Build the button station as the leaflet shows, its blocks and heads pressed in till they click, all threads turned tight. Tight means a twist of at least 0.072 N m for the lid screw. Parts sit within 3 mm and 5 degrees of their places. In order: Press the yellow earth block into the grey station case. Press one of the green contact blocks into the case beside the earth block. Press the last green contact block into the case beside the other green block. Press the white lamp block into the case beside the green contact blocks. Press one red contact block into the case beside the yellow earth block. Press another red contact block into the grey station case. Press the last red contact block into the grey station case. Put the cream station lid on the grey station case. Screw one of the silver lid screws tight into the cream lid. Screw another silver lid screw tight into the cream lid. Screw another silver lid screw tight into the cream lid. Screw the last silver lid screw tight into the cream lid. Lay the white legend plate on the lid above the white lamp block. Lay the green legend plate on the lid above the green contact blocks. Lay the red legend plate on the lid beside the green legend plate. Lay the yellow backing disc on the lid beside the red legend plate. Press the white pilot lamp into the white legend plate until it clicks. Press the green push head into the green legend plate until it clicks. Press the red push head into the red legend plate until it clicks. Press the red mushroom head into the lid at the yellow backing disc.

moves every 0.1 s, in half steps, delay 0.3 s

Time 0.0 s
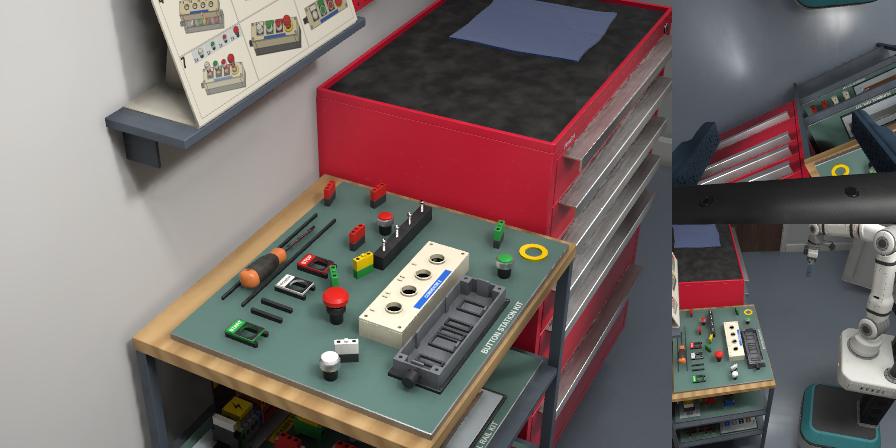C533 R640682571500600499421499438110e638593483

hold
B503500503
B510500510
B519500521
B528501534
R496502501 B536501546
B543502557
B548503564
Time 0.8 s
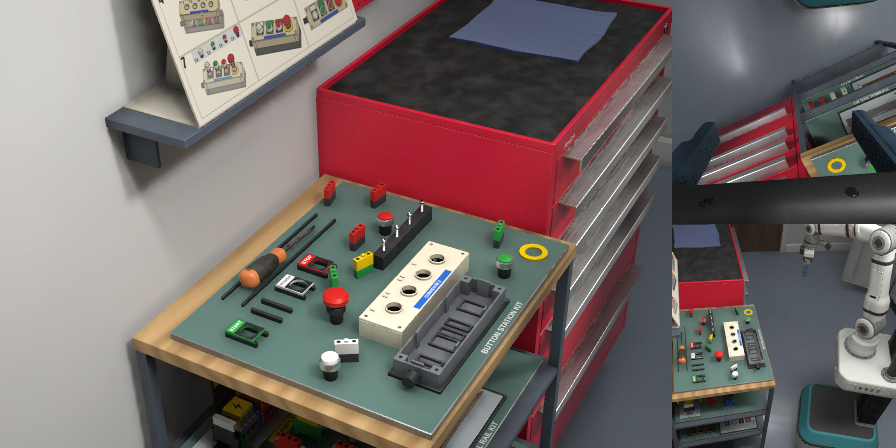C533 R632681576500600499423499436110e632593488

B551503570
B550504572
R498498500 B548505571
B544506565
B538508554
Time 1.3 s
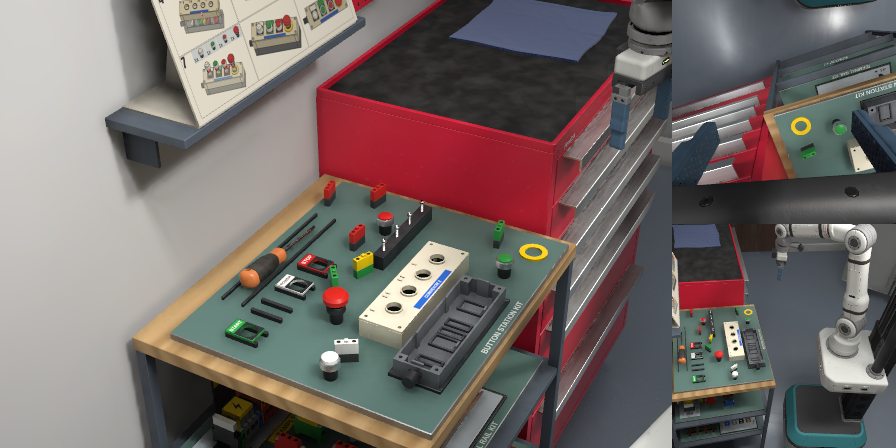C533 R594682591500600499435499424110e609593504

B530508541
R504500499 B521509522
R504500499 B511511502
R506500501
R506498499
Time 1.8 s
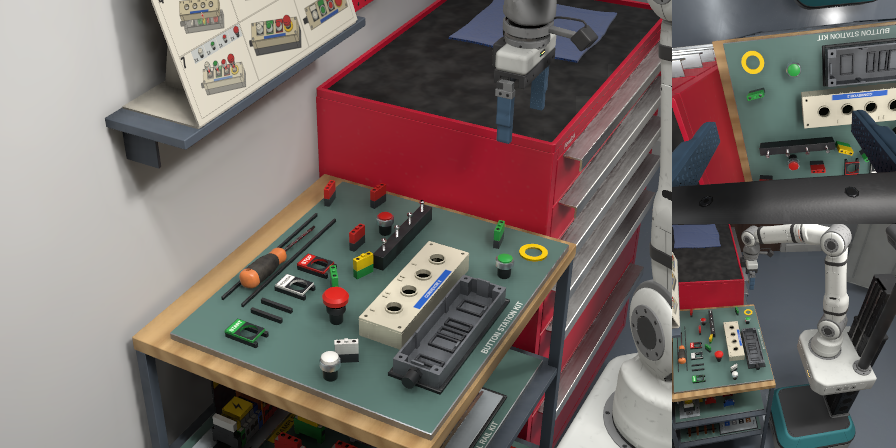C533 R559682596500600499450499413110e589593513

hold
hold
hold
hold
R497502475502500502500 B500500500
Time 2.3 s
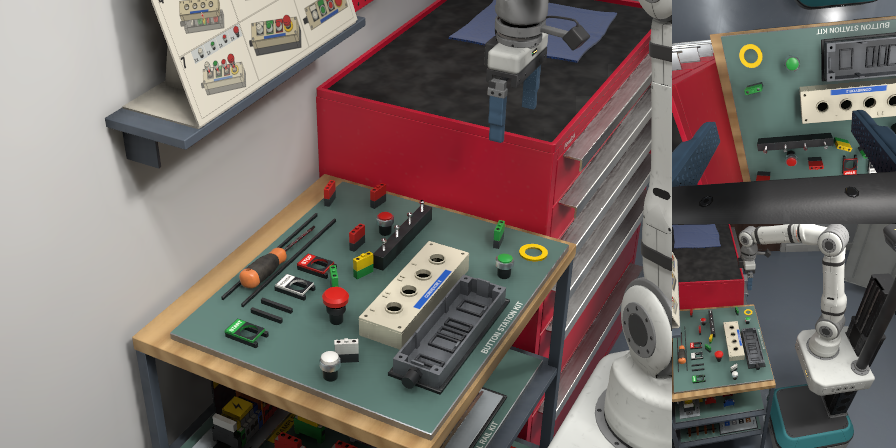C533 R559682597500600499449499414110e589593514

R490506450503500506500
R485506424507500511500
R483508409508500513500
R482508401508500513500
R482508399506500513500
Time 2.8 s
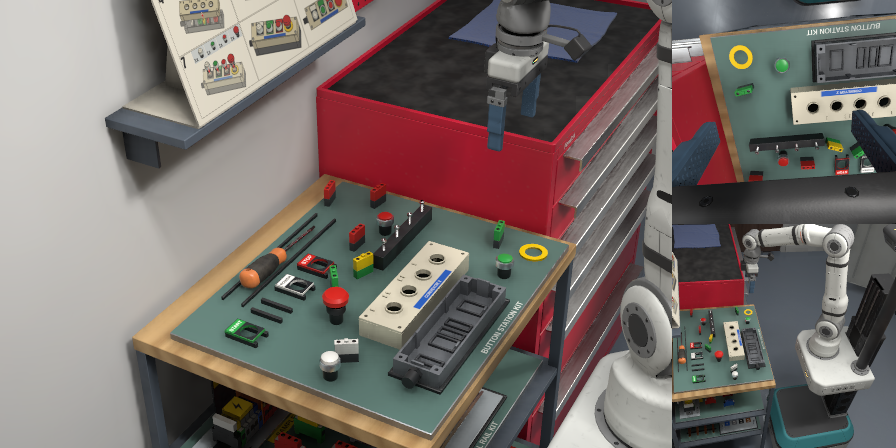C533 R557683587496600502449500414110e592592505

R482508403506498513500
R483508411507498511500
R488506432505500509500
R493504457501500506500
R496502481
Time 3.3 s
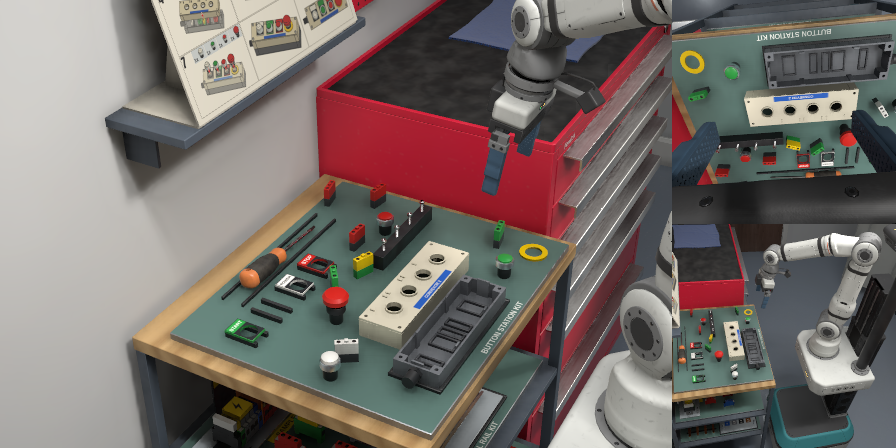C533 R553685562485598510450501414110e604592480

hold
hold
hold
R484516512500488496460
R464534528503476494460
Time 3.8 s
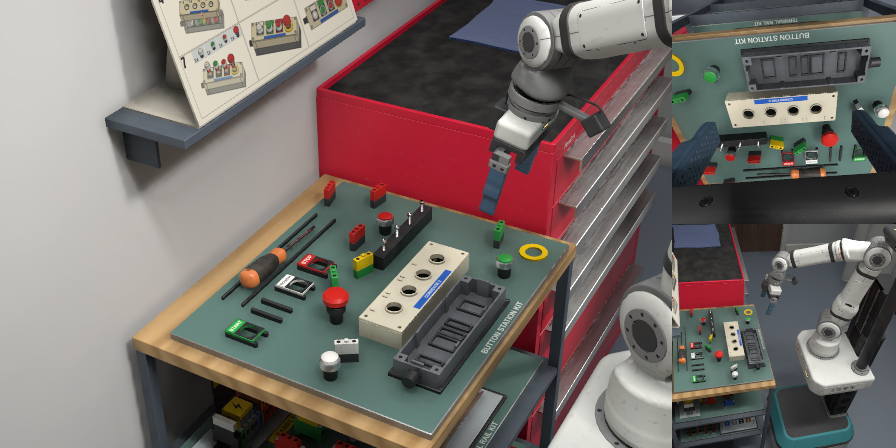C533 R552686556482598510450500414110e607593476

R446554544503464492460
R440562549503458490460
R435566552503454488460
R433566554503452488460
R435566554501452490460
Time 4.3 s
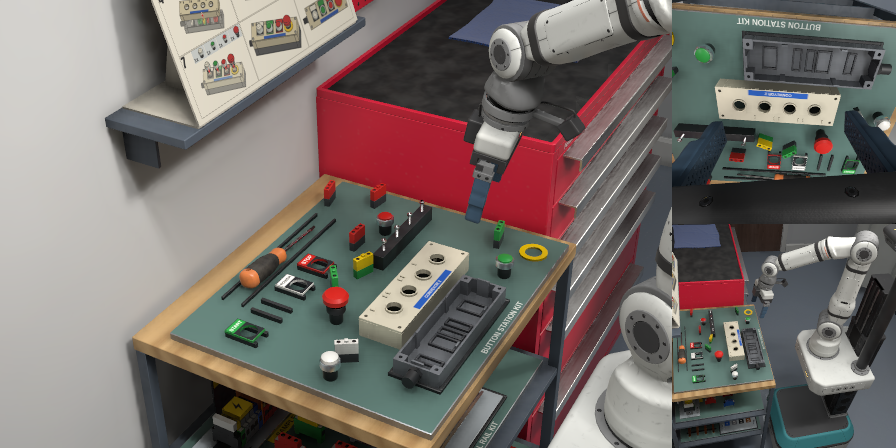C533 R542696564485599508472504404089e597591493

R435566552501454492460
R435566552501454492460
R435566552501452492468
R435566552501452492500
R435566552499452492500
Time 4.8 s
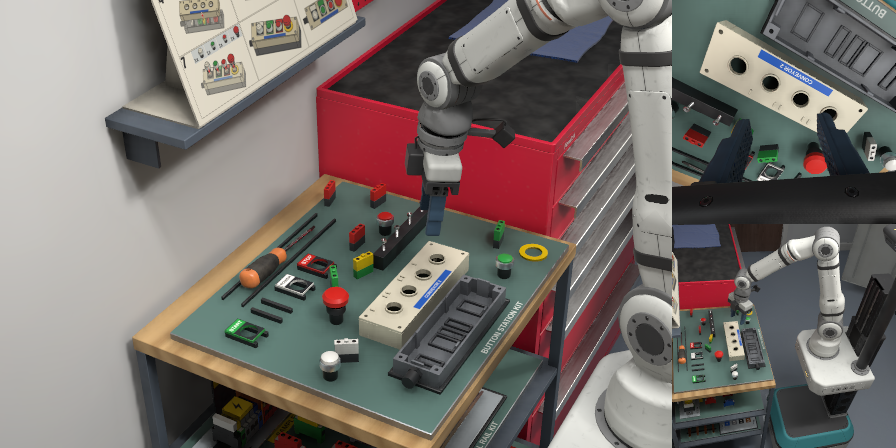C533 R524714578492600504516505401044e575597519

R435564552499454492500
R442560549499458494500
R455544537499468496500
R471528523498478498500
R487512510
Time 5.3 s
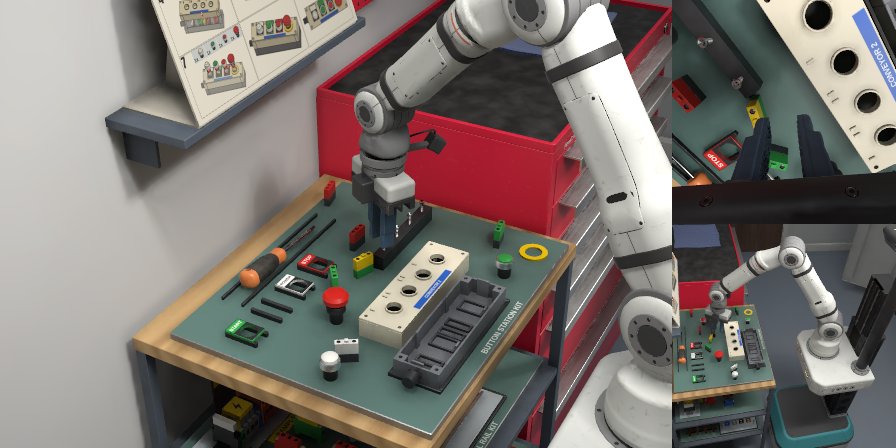C533 R507731591499600501556501417021e556611539

hold
hold
hold
R500516500502500500500
R498530498
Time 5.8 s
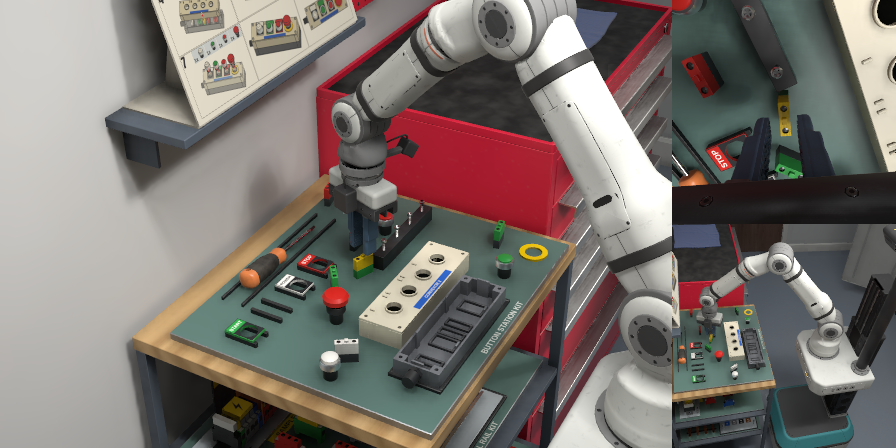C533 R504735594500600500564500423021e552616542

R498534498
R500528500500502500479
R500516500
hold
hold
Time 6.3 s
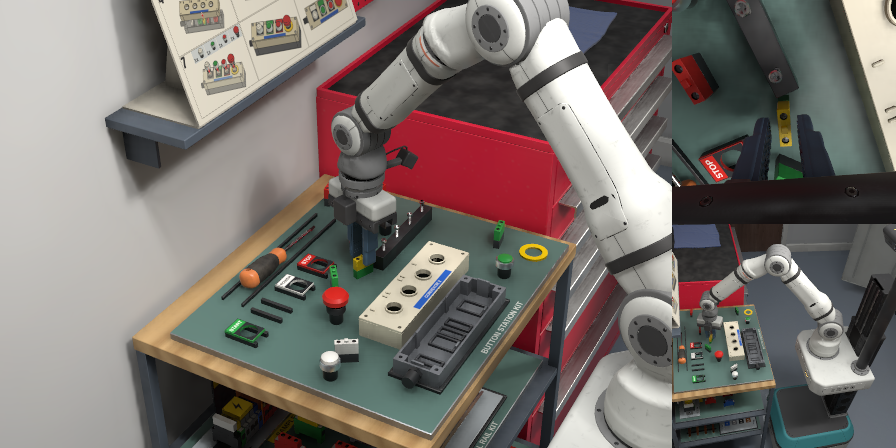C533 R503741594500600500563500423021e549618544

hold
hold
R502496498
R502478498
R504458497500502500500
R517446478500518500500
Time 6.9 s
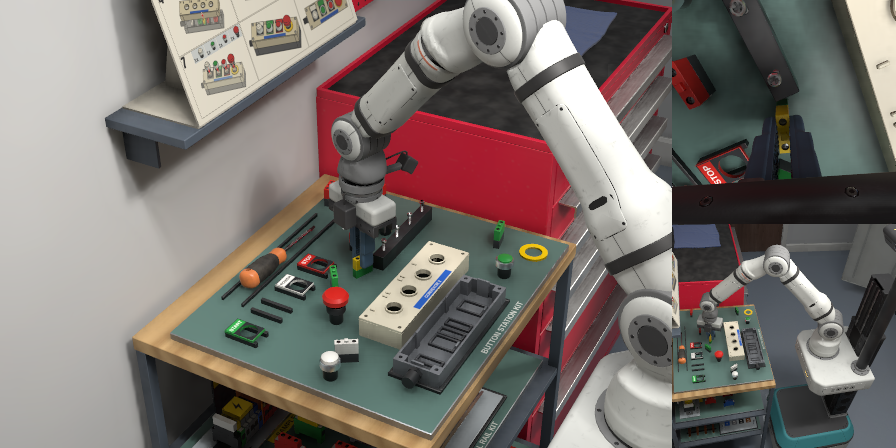C533 R503742594500600500563500422008e549618545

R534448456500538500500
R550464434500556500500
R562484419498566500500
R567498414498572502500
R567500414498574502500
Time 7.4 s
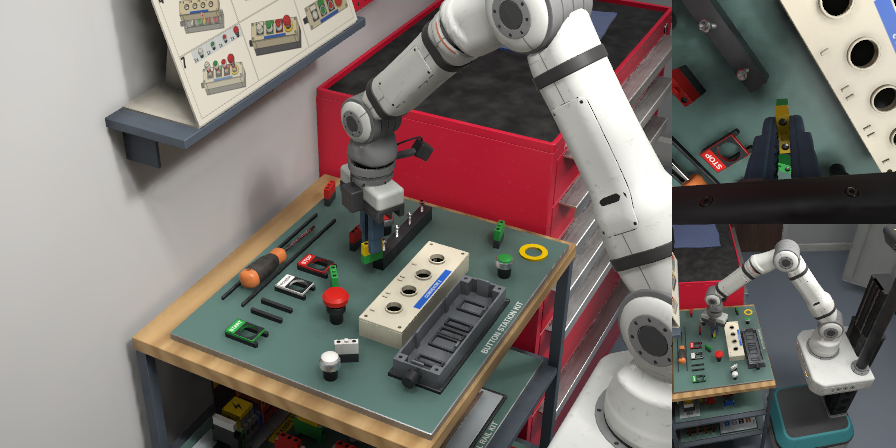C533 R510730586500600501542501409008e557609535

R569500414498574500500
R567502416498572500500
R560514423498566500500
R550526436498556500500
R531534460498536500500
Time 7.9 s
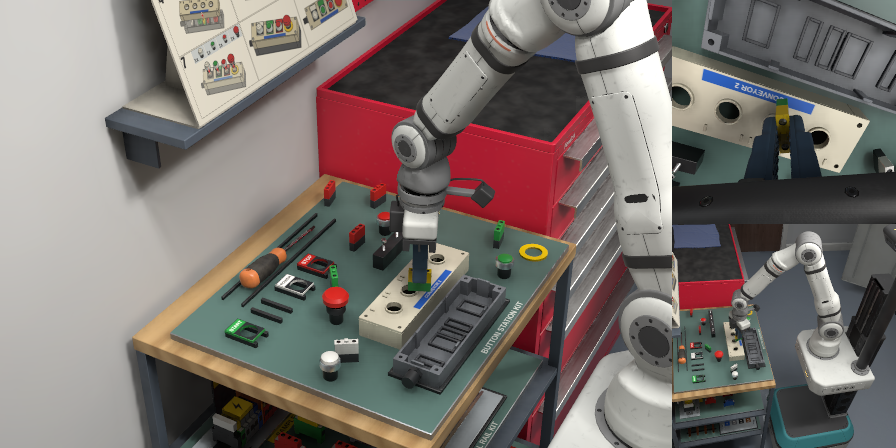C533 R528730563499600500476500403008e569599521

R514534482500516500500
R502522496
R500508500
hold
hold
